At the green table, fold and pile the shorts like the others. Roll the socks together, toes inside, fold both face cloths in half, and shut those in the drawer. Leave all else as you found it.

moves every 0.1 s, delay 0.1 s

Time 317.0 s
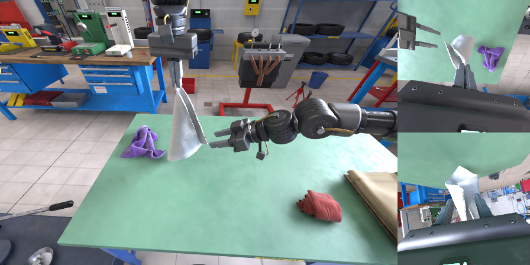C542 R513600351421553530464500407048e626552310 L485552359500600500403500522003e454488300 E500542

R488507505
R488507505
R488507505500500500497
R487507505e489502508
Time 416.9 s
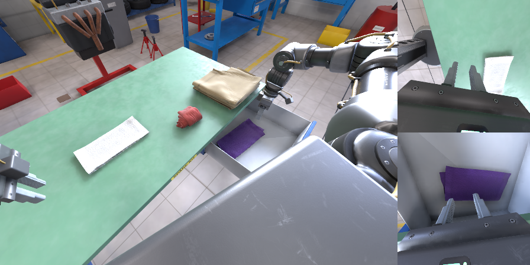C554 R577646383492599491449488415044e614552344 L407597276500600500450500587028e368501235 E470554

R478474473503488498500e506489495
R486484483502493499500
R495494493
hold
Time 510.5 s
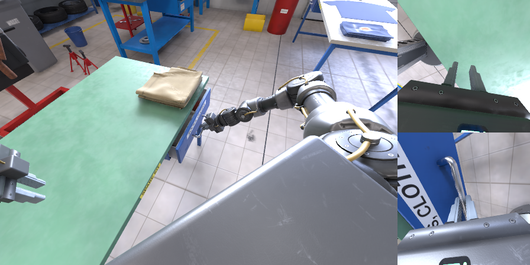C554 R502678390434571525567570475012e588584354 L407597276500600500450500587028e368501235 E470554

R483500508
R486500506
R488500506
R490500505
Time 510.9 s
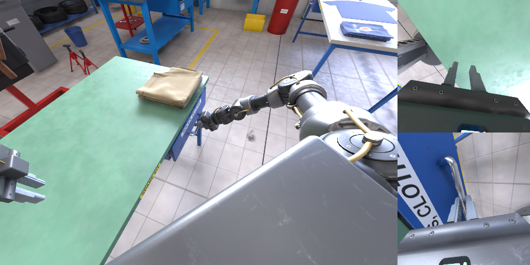C554 R496678392434571525567570475012e583585356 L407596276500600500450500587028e368501235 E470554

R492500504
R495500503
R497500502
hold
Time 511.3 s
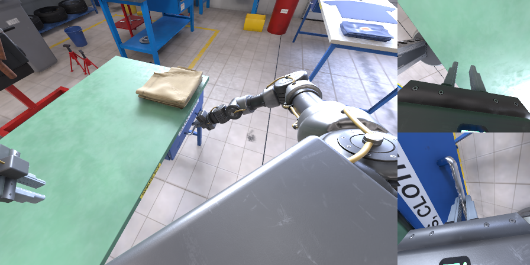C554 R494678393434571525566570475012e581585356 L407597276500600500450500587028e368501235 E470554

hold
hold
hold
hold
hold
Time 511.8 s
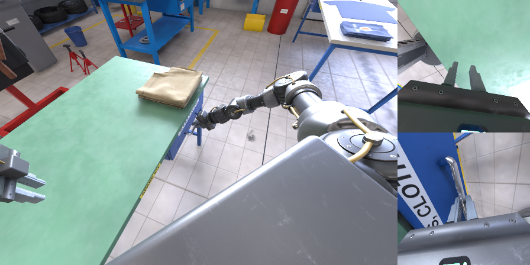C554 R493678393434571525566570475012e580585356 L407597276500600500450500587028e368501235 E470554

hold
R499500502
R498500502
R497500502
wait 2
R498500502
hold
R498500502500501500511
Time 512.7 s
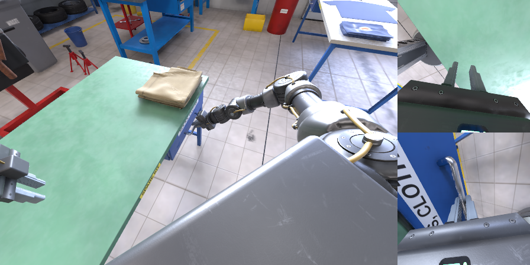C554 R493678393434571525566570475012e580585356 L407597276500600500450500587028e368501235 E470554

R499500502
hold
hold
R501500499500500500511
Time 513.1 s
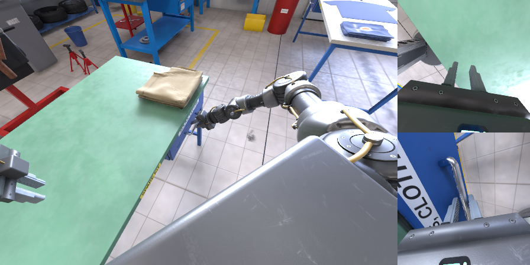C554 R493678394434571525566570475023e580585356 L407597276500600500450500587028e368501235 E470554

hold
R501500499
hold
R505495498
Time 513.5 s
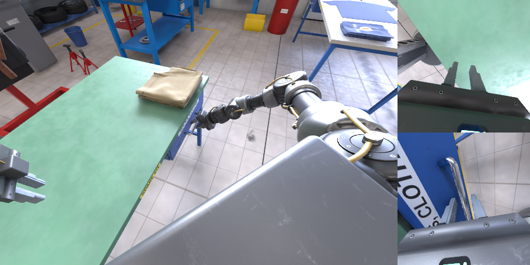C554 R493678393434571525566571475034e580586356 L407597276500600500450500587028e368501235 E470554

R512487495
R518480493500500500503
R520478492
R521474492500500499514
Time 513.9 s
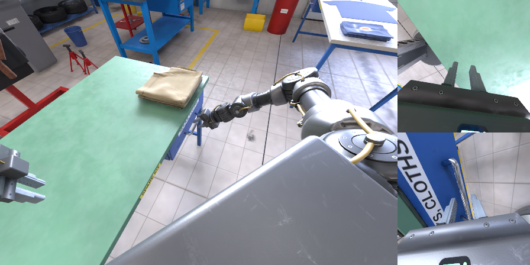C554 R499671391434571525566570475037e589580355 L407597276500600500450500587028e368501235 E470554

R521468490498500496500e525471497
R522463488497500493511e524466497
R522461488497500492500e522466496
R523460488497500492511
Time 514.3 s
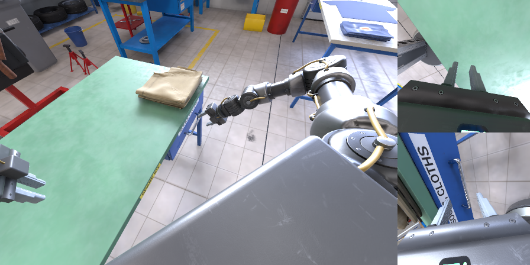C554 R509657387440577524572564473059e599568353 L407597276500600500450500587028e368501235 E470554

R522460488497499493500
R519460489496499493500
R513458491496500492500
R508456494497500492505
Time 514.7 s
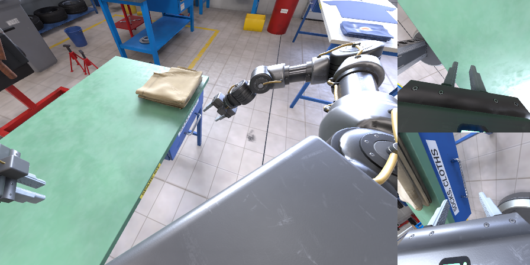C554 R516643382447582520577557471070e605560351 L407597276500600500450500587028e368501235 E470554

R505455495497500492500
R505455495497500492503e496472502
R506455495497500492500e492471503
R506455495496500492500e491472503
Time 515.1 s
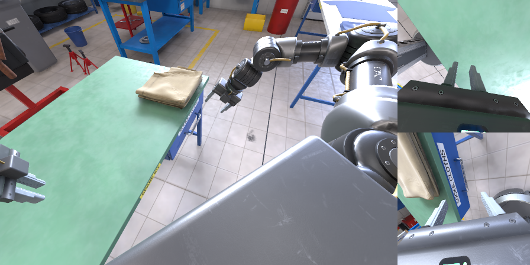C554 R519622380457589517583546469078e606546350 L407596276500600500450500587028e368501235 E470554

R506455494496500492500e489473503
R504465495497500493500e492477502
R502482498
R500495500499500499503
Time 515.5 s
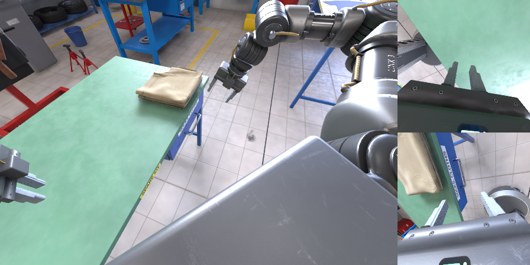C554 R521608378465593514587538467078e603538351 L407596276500600500450500587028e368501235 E470554

hold
R500500500500500500500
hold
hold
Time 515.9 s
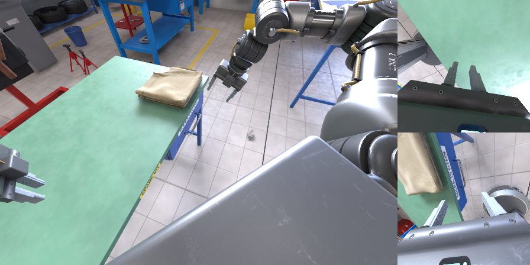C554 R521608378465593513587538467081e603538351 L407596276500600500450500587028e368501235 E470554

hold
hold
hold
hold
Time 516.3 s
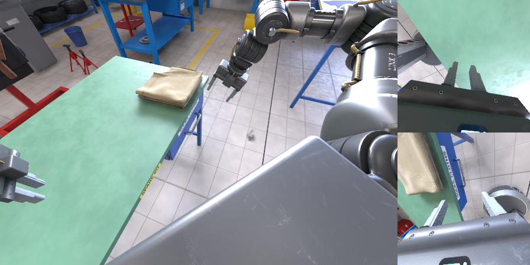C554 R521608378465593513587538467081e603538351 L407596276500600500450500587028e368501235 E470554

R500500500
hold
hold
hold
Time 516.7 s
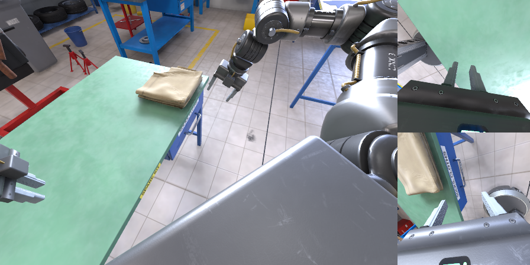C554 R521608378465593513587538467081e603538351 L407596276500600500450500587028e368501235 E470554

done
